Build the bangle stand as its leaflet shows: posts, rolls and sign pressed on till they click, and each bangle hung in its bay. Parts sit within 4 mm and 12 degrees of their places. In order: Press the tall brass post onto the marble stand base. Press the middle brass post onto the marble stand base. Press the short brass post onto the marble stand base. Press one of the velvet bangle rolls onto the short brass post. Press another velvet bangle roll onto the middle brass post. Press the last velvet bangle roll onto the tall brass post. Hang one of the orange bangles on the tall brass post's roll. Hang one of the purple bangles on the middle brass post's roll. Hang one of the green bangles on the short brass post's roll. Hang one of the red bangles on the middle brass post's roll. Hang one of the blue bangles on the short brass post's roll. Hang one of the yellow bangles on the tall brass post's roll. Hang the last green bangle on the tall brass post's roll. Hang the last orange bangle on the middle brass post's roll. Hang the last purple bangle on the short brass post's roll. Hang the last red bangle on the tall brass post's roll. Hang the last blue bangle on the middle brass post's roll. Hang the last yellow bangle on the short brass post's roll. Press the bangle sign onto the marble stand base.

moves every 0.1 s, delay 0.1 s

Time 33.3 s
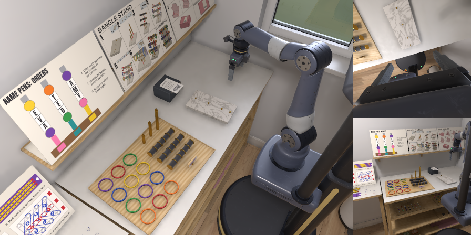C551 R574749524501600499553500585110e622670456

hold
B500505500
B500518500
B500534500
B499545500
B499548500
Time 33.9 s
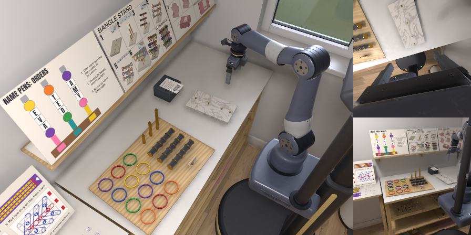C551 R569749515501600499553500585110e618670450

B500543500
R501500501 B500532500
B500515500
hold
hold
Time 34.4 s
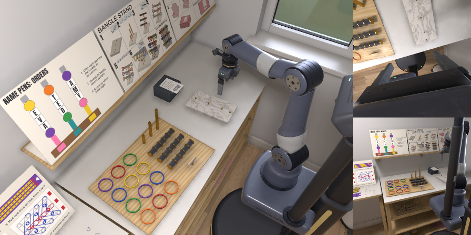C551 R560749500501600500553500585110e608670433

hold
hold
hold
hold
R491502499500500500487
R480505497500500500460
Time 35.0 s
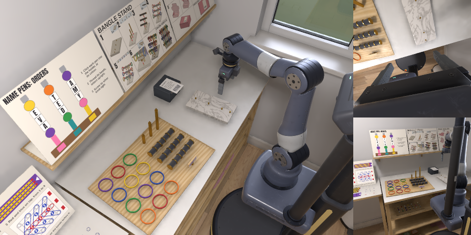C551 R560749501501600499553500585110e608670434

R466509496
R455512495500500501460
R446516494500500501460
R441517493500500500460
R440517492500500500466
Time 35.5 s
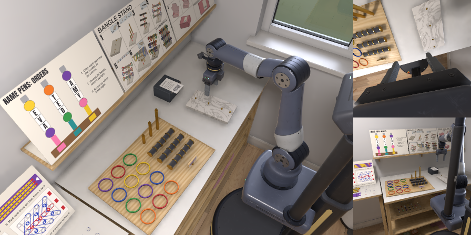C551 R540754499501600500553500585070e597673440

R440518492
R441517492
R440517493
R439517493
R440517493
